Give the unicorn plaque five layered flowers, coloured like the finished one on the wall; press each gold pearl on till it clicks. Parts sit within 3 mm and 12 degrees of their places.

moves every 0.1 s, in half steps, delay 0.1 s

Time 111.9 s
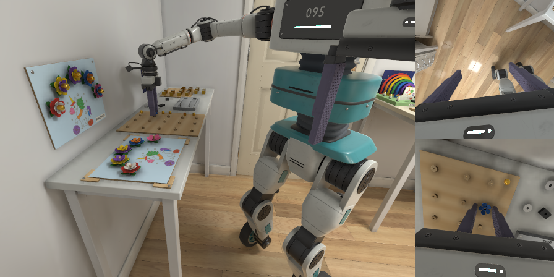C526 R440587478501600500502500600040e501497515 L554541307500600500447500585128e625454292

hold
R500500500500502500497
R500500500500502500496
hold
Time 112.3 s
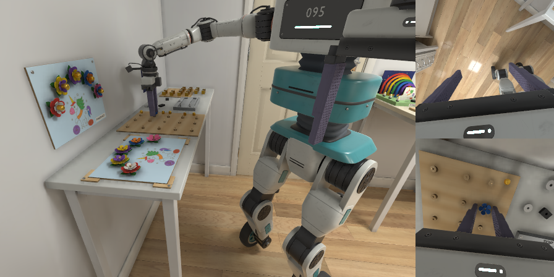C526 R440587478500600500503500600040e501497515 L554541307500600500447500585128e625454292

hold
hold
hold
R500500500500500500497
hold
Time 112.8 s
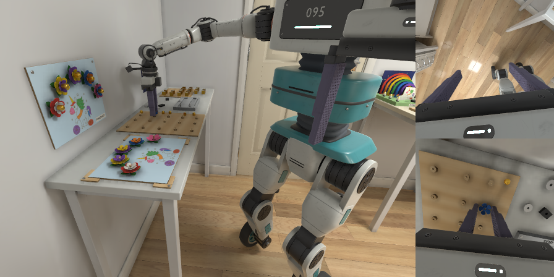C526 R440587478501600500503500600033e501497515 L554541307500600500447500585128e625454292

R500500500500500500497
hold
R500492500
R500478500
R504464483500498500500
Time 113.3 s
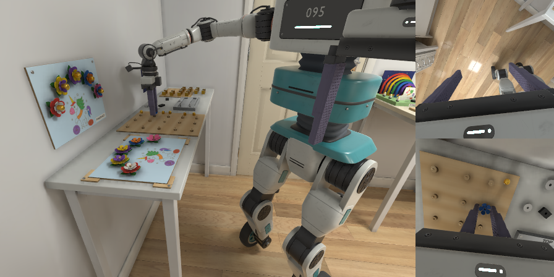C526 R440586478501600500503500600031e501497515 L554541307500600500447500585128e625454292

R510452454500498500497
R517458430500498500496e486490489
R519478412500496500508e476492475
R521494404500496500500
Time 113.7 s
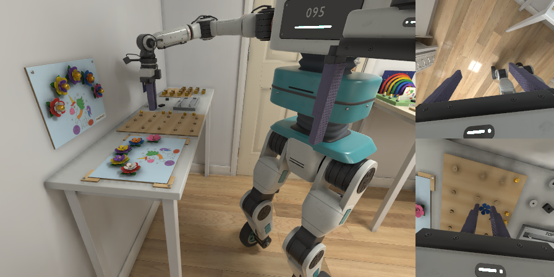C526 R443577464500600500500500600029e499495512 L554541307500600500447500585128e625454292

R523500401500496500508
R523500401
R522500400500498500500
R522500400498496499500
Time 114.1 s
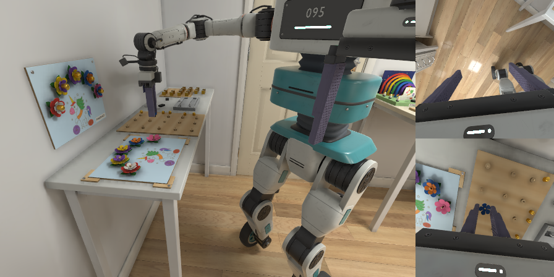C526 R448577445500600500499500600030e493496505 L554541307500600500447500585128e625454292

R523500401498496499500
R521504404500496500500
R521510409e473502435
R517516425e479502441
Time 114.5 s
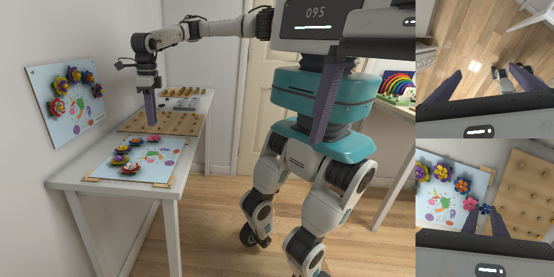C526 R453578420500600501495499600029e484498487 L554541307500600500447500585128e625454292

R509522456
R505522482497498501500
R502510494
hold
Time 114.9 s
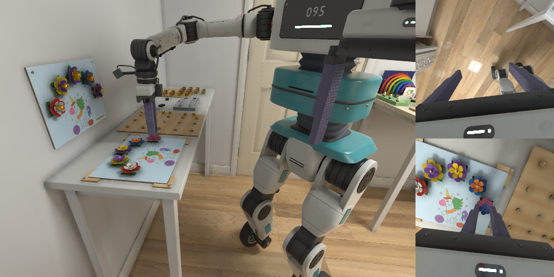C526 R454582414500600500495500600029e482499482 L554541307500600500447500585128e625454292

hold
hold
R499504502
R497510501
R498514499
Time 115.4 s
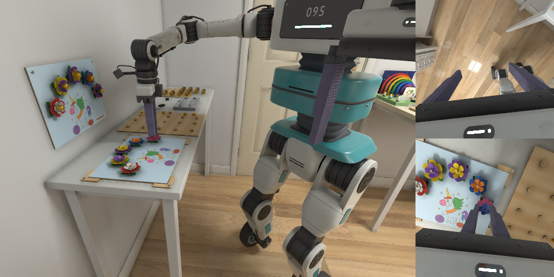C526 R454582414500600500495500600029e482499482 L554541307500600500447500585128e625454292

R500514500
R502514501
R502520501500500500510
R502520501
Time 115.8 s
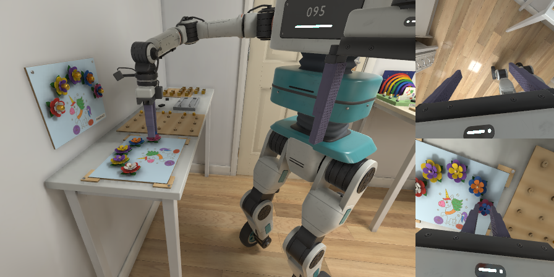C526 R454584414499600500495500600030e482500482 L554541307500600500447500585128e625454292

hold
hold
R500496500500500500497
R502484501
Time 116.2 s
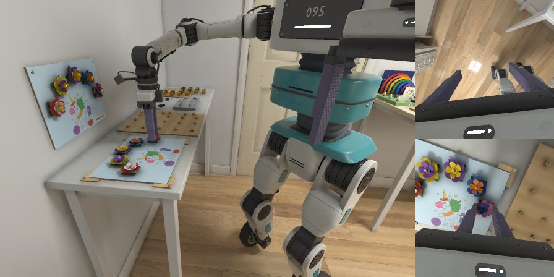C526 R454586414500600500495500600040e482501482 L554541307500600500447500585128e625454292

R503470507
R513458532500504500496
R526456559500506500497
R536470580500506500500
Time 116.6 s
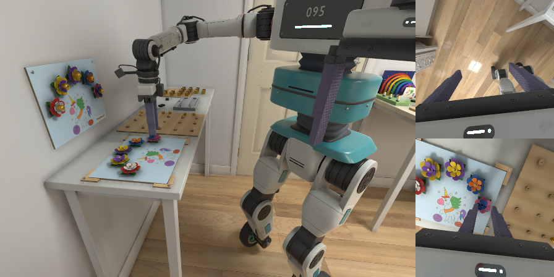C526 R456579419499600500496500600033e485497490 L554541306500600500447500585128e625454292

R541490591501504498497
R544500595501506498500
R545502596501506498497
R544500595501506498500
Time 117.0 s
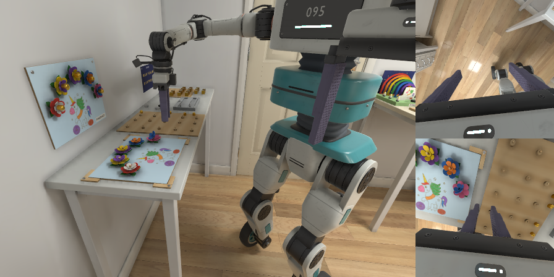C526 R464576436499600500500500600031e493496505 L554541307500600500447500585128e625454292

R542500594501506498497
R542500594501506498500
R544502595501506498497
R544502595501506498500e591490561
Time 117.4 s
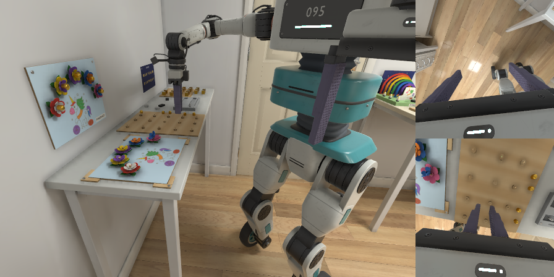C526 R475576460500600500505500600021e514493526 L554541307500600500447500585128e625454292

R543502592501506498500e597492553
R541512588500506500500e593494541
R536522580501506498500e580492530
R523528553
